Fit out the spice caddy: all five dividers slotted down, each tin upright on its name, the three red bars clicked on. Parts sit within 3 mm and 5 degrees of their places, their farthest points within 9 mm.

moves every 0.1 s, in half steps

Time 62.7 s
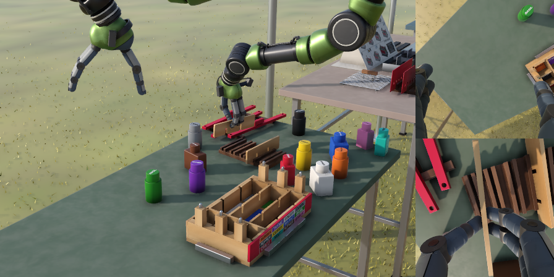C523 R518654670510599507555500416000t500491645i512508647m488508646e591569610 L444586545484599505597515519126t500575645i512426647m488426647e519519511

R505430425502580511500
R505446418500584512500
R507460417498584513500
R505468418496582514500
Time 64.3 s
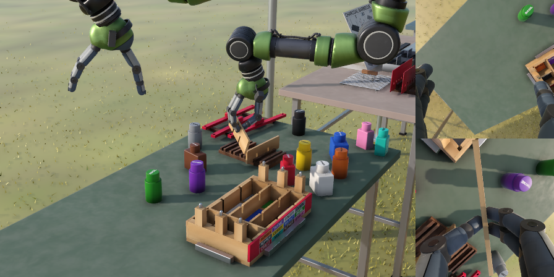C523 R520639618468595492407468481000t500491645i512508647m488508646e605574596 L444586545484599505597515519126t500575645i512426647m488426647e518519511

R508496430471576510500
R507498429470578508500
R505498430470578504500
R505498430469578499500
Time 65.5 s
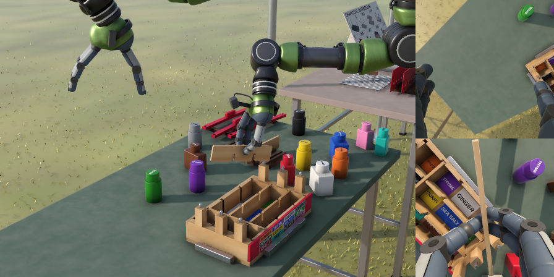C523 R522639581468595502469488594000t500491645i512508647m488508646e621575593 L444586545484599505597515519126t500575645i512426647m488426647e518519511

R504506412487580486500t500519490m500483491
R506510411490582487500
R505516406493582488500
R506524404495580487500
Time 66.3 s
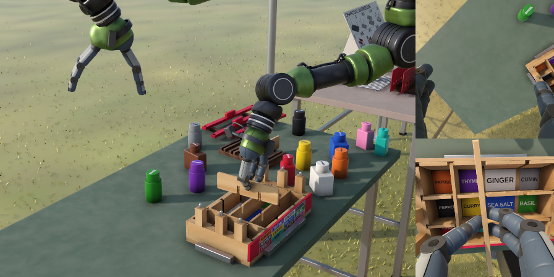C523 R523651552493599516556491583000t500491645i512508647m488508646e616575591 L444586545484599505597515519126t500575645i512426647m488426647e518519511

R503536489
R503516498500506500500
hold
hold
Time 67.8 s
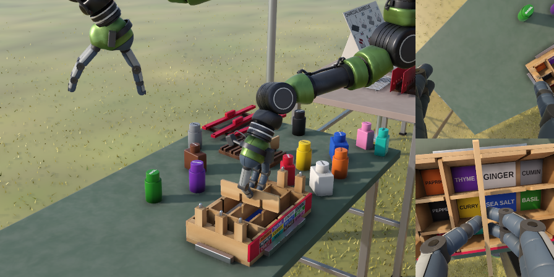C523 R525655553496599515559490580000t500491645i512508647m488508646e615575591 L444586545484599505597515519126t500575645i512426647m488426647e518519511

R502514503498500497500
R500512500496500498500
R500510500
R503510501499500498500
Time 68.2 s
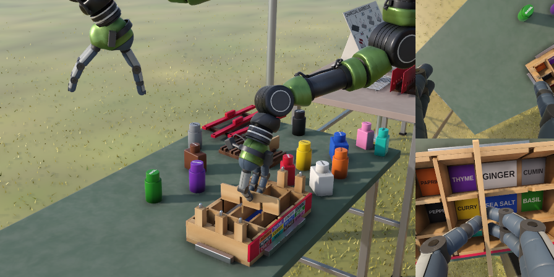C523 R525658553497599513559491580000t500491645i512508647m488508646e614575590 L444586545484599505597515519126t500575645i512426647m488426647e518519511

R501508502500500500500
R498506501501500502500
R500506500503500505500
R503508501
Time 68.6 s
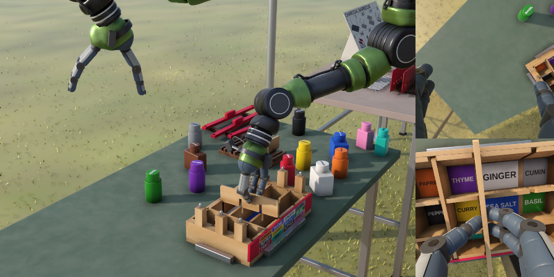C523 R524659554497599514559491580000t500491645i512508647m488508646e613575590 L444586545484599505597515519126t500575645i512426647m488426647e518519511

R504510500503500505500
R503510498
R503506498502500503500
hold
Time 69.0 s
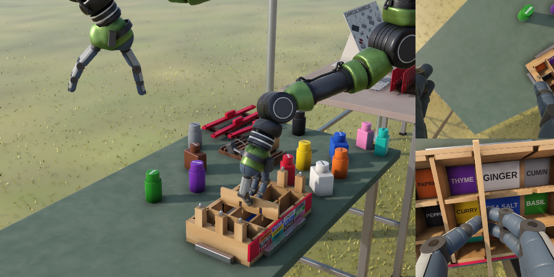C523 R525661553494599515559491580000t500491645i512508647m488508646e614575590 L444586545484599505597515519126t500575645i512426647m488426647e518519511

hold
hold
R502512499t500518491i500482491
R502524499
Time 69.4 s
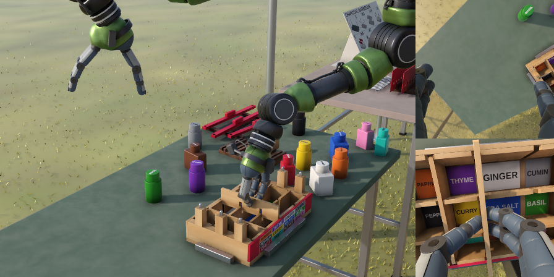C523 R525661553494599516559491580000t500491645i512508647m488508646e614575590 L444586545484599505597515519126t500575645i512426647m488426647e518519511

R502534499
R502536499
R502534499
R502528499
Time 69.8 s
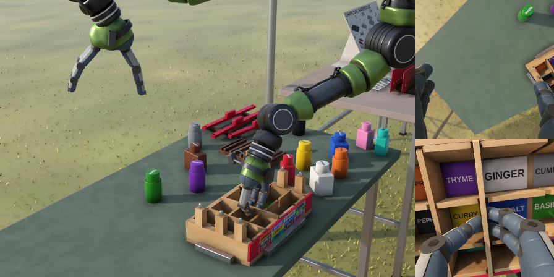C523 R525668553494599516559491580000t500491645i512508647m488508646e611575589 L444586545484599505597515519126t500575645i512426647m488426647e518519511

R503518501500500500500
hold
hold
hold
hold
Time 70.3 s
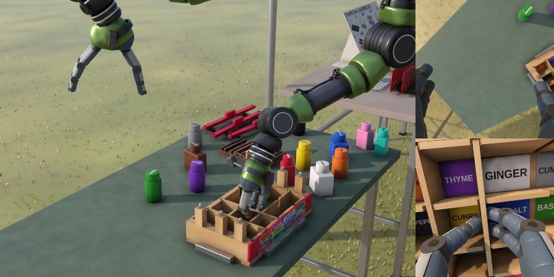C523 R525670553494599516559491580000t500491645i512508647m488508646e610575589 L444586545484599505597515519126t500575645i512426647m488426647e518519511

R503500501t500514494i500486494m500487494
Rt500505498i500495498m500495498
Rt500499500i500501500m500501500
R503496501t500498500i500502500m500502500
R503484501t500497500i500503500m500503500
R503466501500502500500t500496500i500504500m500504500
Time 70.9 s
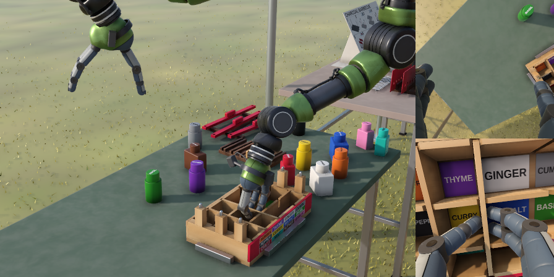C523 R525669553494599516559491580005t500488645i512511647m488511646e611575589 L444586545484599505597515519126t500575645i512426647m488426647e518519511

R504440514497510499500t500495500i500506500m500505500
R508420533496522498500
R512416567493536495500i500503500
R515424598491548493500
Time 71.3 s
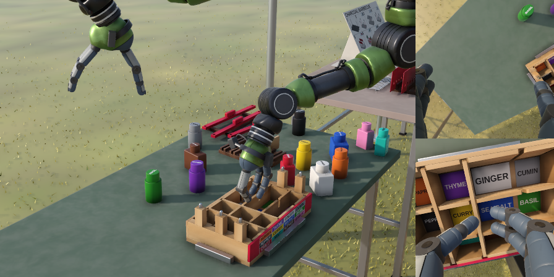C523 R525657558497599514568492573015t500483645i512516647m488515646e617575592 L444586545484599505597515519126t500575645i512426647m488426647e518519511

R519442623489556493500m500501500
R522458636488562491500
R523472642486568492500
R522480645485572495500
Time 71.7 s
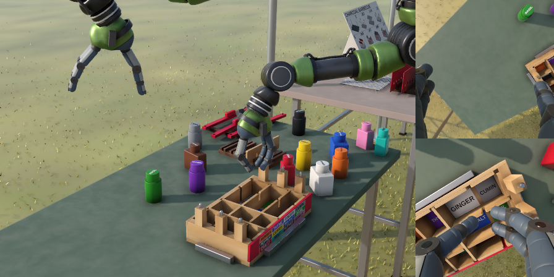C523 R529649581505600505589493546016t500483645i512516647m488516646e626575593 L444586545484599505597515519126t500575645i512426647m488426647e518519511

R524488644484574496500
R524494644483574498500
R524498644482576501500
R523500646483576503500
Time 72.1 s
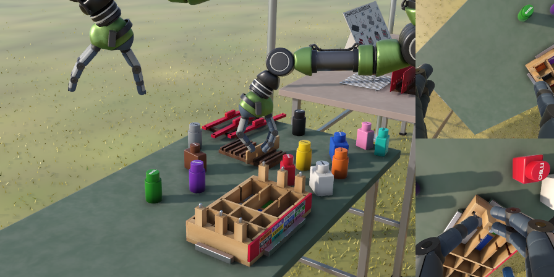C523 R532647605506599490600494504016t500483645i512516647m488516646e629575590 L444586545484599505597515519126t500575645i512426647m488426647e518519511

R526500647484574505500
R526502647487570505500
R525504645488566507500
R524510644491562508500
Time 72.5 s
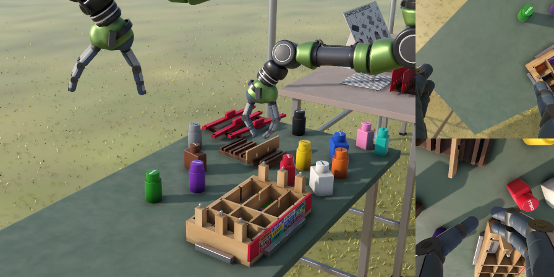C523 R536647630497598480593495462016t500483645i512516647m488516646e626575588 L444586545484599505597515519126t500575645i512426647m488426647e518519511

R522520633492554507500
R520530618494544506500
R518534589496532505500
R513530562498522504500
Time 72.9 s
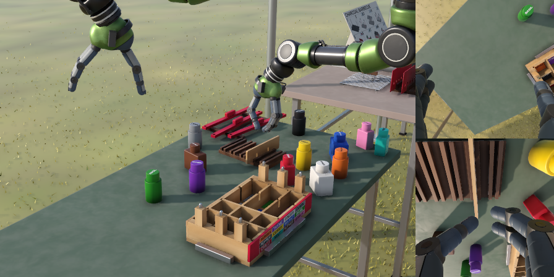C523 R539652651486596477578496438016t500483645i512516647m488516646e619575593 L444586545484599505597515519126t500575645i512426647m488426647e518519511

R509518534
hold
hold
hold
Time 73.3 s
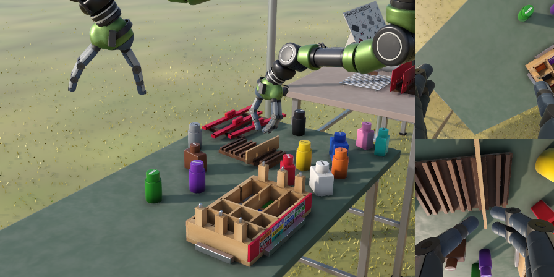C523 R540654656484596477575496434016t500483645i512516647m488516646e618575595 L444586545484599505597515519126t500575645i512426647m488426647e518519511

hold
hold
hold
R500520500t500501500i500497499m500499500
R499542498500502500500t500505499i500495499m500496499
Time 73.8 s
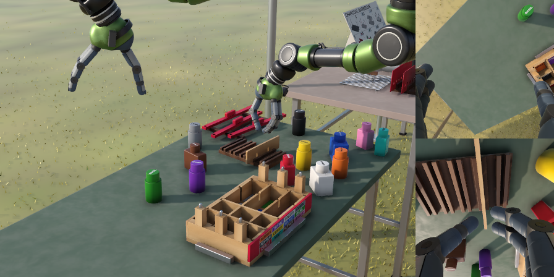C523 R540655656484596477575497434015t500483645i512516647m488516646e617575595 L444586545484599505597515519126t500575645i512426647m488426647e518519511

R499564498t500501500i500498500m500499500
R502570499i500501500
R502558499t500498501
R503542498
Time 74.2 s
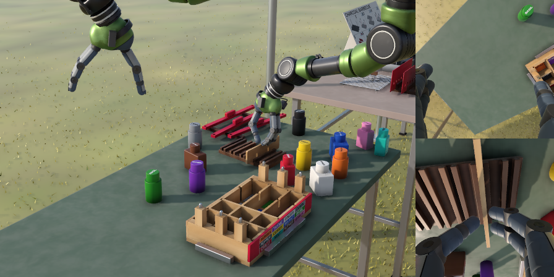C523 R540666656484596477575496434013t500485645i512514646m488514646e614575598 L444586545484599505597515519126t500575645i512426647m488426647e518519511

R503522498
hold
hold
hold
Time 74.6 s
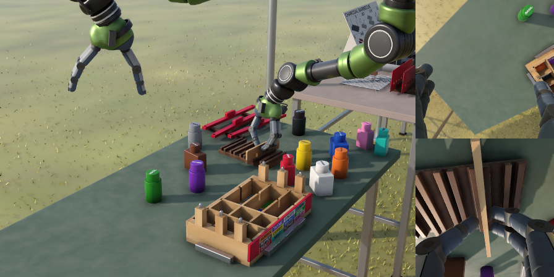C523 R540669656484596477575496434014t500484646i512515646m488515646e613575599 L444586545484599505597515519126t500575645i512426647m488426647e518519511

Rt500505500i500496500m500496500
hold
Rt500505500i500495500m500495500
Rt500506500i500495500m500495500
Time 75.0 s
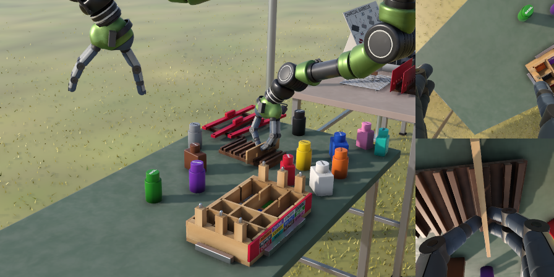C523 R540669656484596477575496434005t500489646i512511647m488511647e613575599 L444586545484599505597515519126t500575645i512426647m488426647e518519511

Rt500505500i500495500m500495500
Rt500501500i500499500m500499500
Rt500509496i500494497m500494497
Rt500517491i500488494m500487494
R502496499t500522487i500483492m500483492
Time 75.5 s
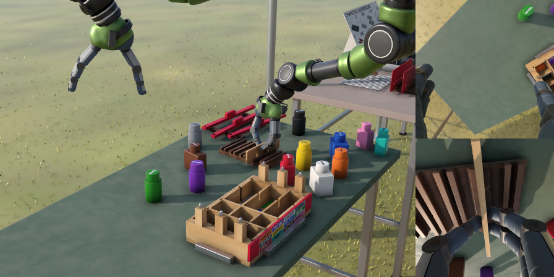C523 R540669655484596477575496434002t500491646i512509647m488509647e613575599 L444586545484599505597515519126t500575645i512426647m488426647e518519511

R500480500m500483492
R501458497500498500500i500483492m500482492
R501428486500486500500t500520489m500482491
R500406468500472500500
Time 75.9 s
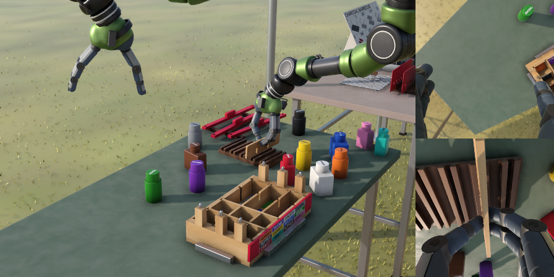C523 R540663655485596477576496435000t500492645i512509646m488509647e615575597 L444586545484599505597515519126t500575645i512426647m488426647e518519511

R497400432499454498500
R492406400499442498500
R491424373499430498500
R491442359499422498500
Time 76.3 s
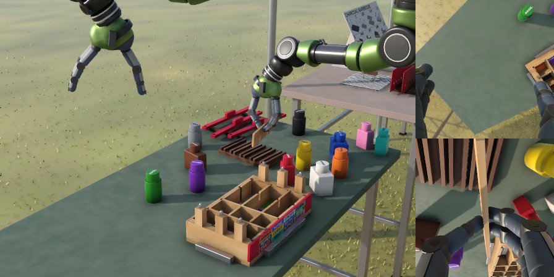C523 R539647641494596474592496462000t500492645i512509646m488509646e621575591 L444586545484599505597515519126t500575645i512426647m488426647e518519511

R491460354496418498500
R491474354496416498500
R491484354498416497500
R491488354498416497500
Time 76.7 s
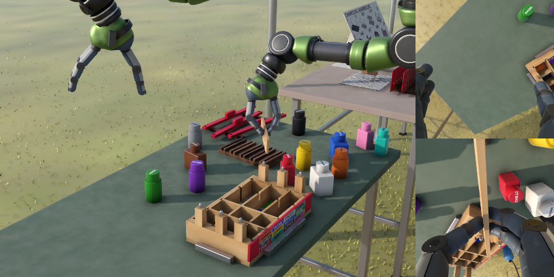C523 R537642616509596474599494511000t500492645i512509646m488509646e625575589 L444586545484599505597515519126t500575645i512426647m488426647e518519511

R491494350498416497500
R492498347499418498500
R491508343499420498500
R492518345499426498500
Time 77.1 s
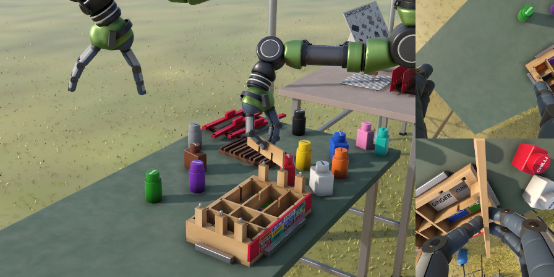C523 R536641590522596483582491556000t500492645i512509646m488509646e623575592 L444586545484599505597515519126t500575645i512426647m488426647e518519511

R491536362499436498500
R496554386499448498500
R497560428497466499500
R500556461497480499500
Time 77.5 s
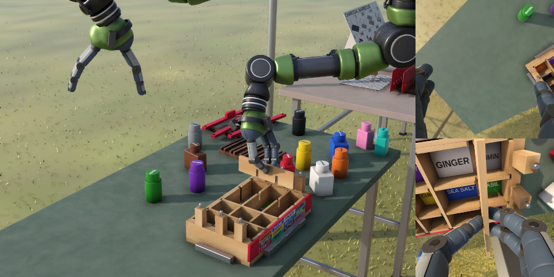C523 R535649570527596492559490580000t500492645i512509646m488509646e615575592 L444586545484599505597515519126t500575645i512426647m488426647e518519511

R501538486
hold
hold
hold
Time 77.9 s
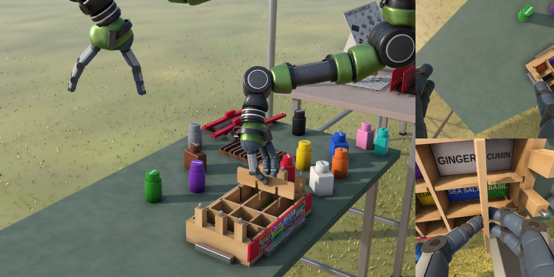C523 R535654568528596492556491582000t500492645i512509646m488509646e613575592 L444586545484599505597515519126t500575645i512426647m488426647e518519511

hold
R507504505
R512508512497500499500t500519490i500482491m500482491
R510512513496500498500
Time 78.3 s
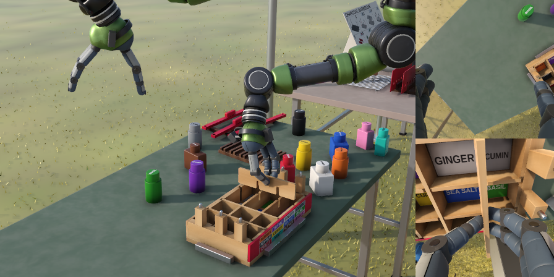C523 R536655569528596491556491582000t500492645i512509646m488509646e613575592 L444586545484599505597515519126t500575645i512426647m488426647e518519511

R505512509497500495500
R501512502
R500512500498500497500
R500512500
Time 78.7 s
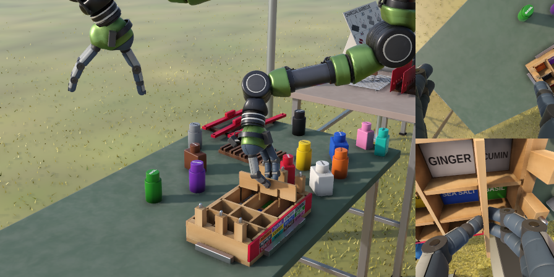C523 R536657570531595490556491582000t500492645i512509646m488509646e611575592 L444586545484599505597515519126t500575645i512426647m488426647e518519511

R501510502
R500508500
R497506499501500502500
R500506500503500505500
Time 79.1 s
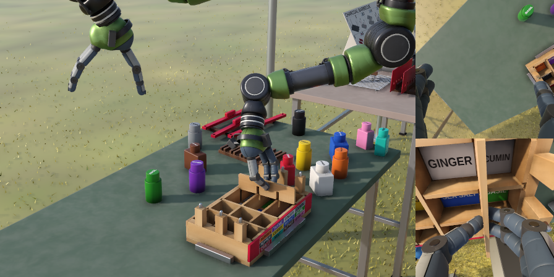C523 R536659570530595489556491582000t500492645i512509646m488509646e610575592 L444586545484599505597515519126t500575645i512426647m488426647e518519511

R503508501506500506500
R506508499
R503508498502500503500
R503506498
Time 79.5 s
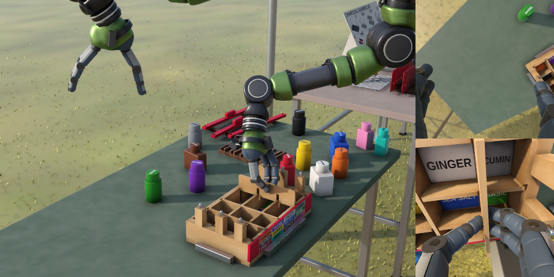C523 R536661570528596491556491582000t500492645i512509646m488509646e612575592 L444586545484599505597515519126t500575645i512426647m488426647e518519511

hold
hold
hold
R502510499
R502524499
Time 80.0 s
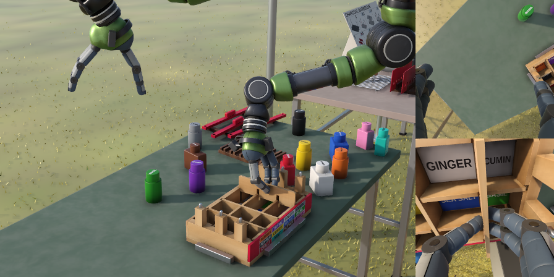C523 R536661570528596491556491582000t500492645i512509646m488509646e612575592 L444586545484599505597515519126t500575645i512426647m488426647e518519511

R502534499
R502536499
R502534499
R503530498
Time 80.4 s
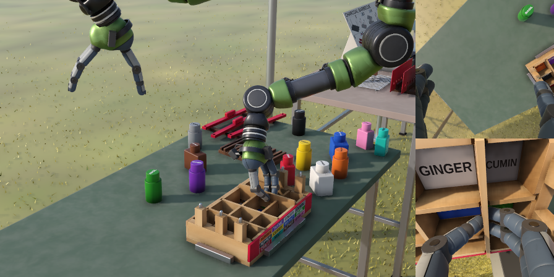C523 R536668570528596491556491582000t500492645i512509646m488509646e609575592 L444586545484599505597515519126t500575645i512426647m488426647e518519511

R502518499
hold
hold
hold
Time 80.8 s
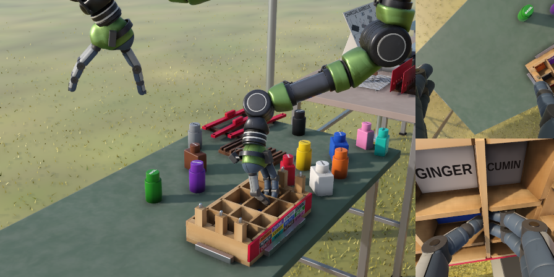C523 R536670570528596491556491582000t500492645i512509646m488509646e607574592 L445586545484599505597515519126t500575645i512426647m488426647e518519511

hold
R502502499t500514494i500486494m500486494
R503500498t500505498i500495498m500495498
Rt500499500i500501500m500501500
R503496498t500498500i500502500m500502500
R503482498t500497500i500503500m500503500
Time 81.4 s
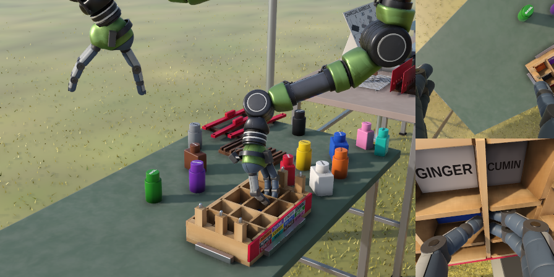C523 R536669570528596491556491582004t500490645i512511647m488511647e608575592 L444586545484599505597515519126t500575645i512426647m488426647e518519511

R502462499t500496500i500504500m500504500
R503434501t500487500i500511500m500511500
R506412506499498503500t500483500i500514500m500515500
R513410527499492503500i500512500m500512500
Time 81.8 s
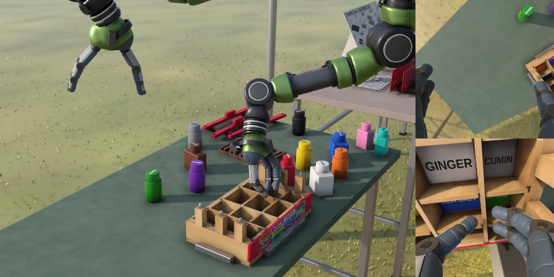C523 R536662570527596491556491582018t500482645i512518647m488518647e613575592 L444586545484599505597515519126t500575645i512426647m488426647e518519511

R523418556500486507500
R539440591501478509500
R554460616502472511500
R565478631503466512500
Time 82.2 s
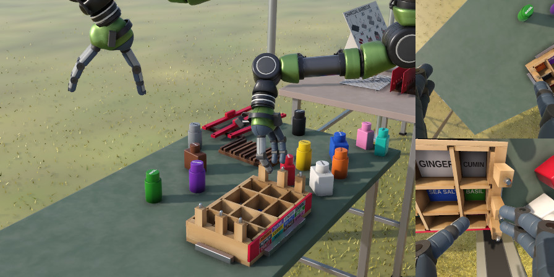C523 R541648583523597494547495588038t500471645i512527647m488527647e622575592 L444586545484599505597515519126t500575645i512426647m488426647e518519511

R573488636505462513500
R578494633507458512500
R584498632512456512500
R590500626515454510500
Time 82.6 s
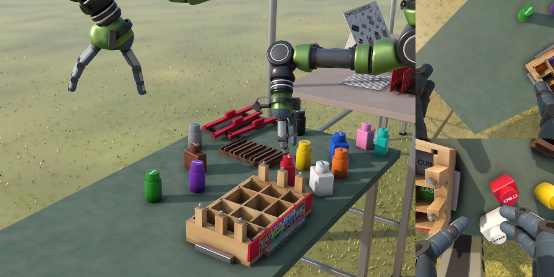C523 R554647607515599501526495597039t500471645i512527647m488527647e628575589 L444586545484599505597515519126t500575645i512426647m488426647e518519511

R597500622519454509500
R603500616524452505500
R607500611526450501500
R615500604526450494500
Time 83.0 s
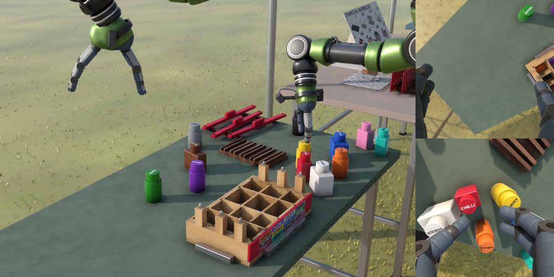C523 R570647628507598517499484599039t500471645i512527647m488527647e632574582 L444586545484599505597515519126t500575645i512426647m488426647e518519511

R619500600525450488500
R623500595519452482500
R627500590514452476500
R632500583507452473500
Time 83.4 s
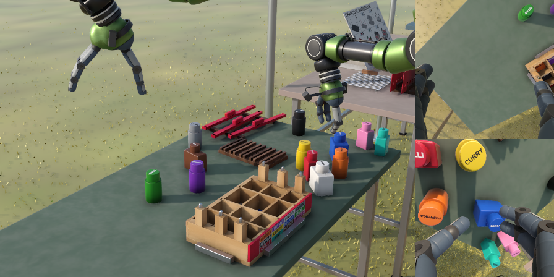C523 R588647644507595529473474593039t500471645i512527647m488527647e631573576 L444586545484599505597515519126t500575645i512426647m488426647e518518511

R638502577499452470500
R641500570487454473500
R644500564477458476500
R641500554471462482500
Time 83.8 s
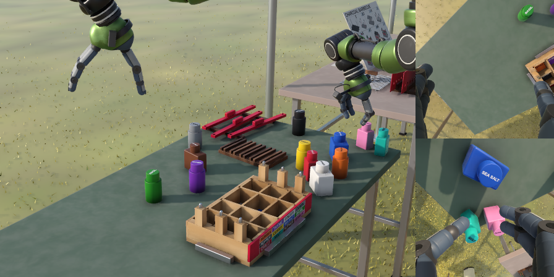C523 R611647657512595530445482581039t500471645i512527647m488527647e625574577 L444586545484599505597515519126t500575645i512426647m488426647e518518511

R632500543471466489500
R608500530474474495500
R580500518480482498500
R547500509
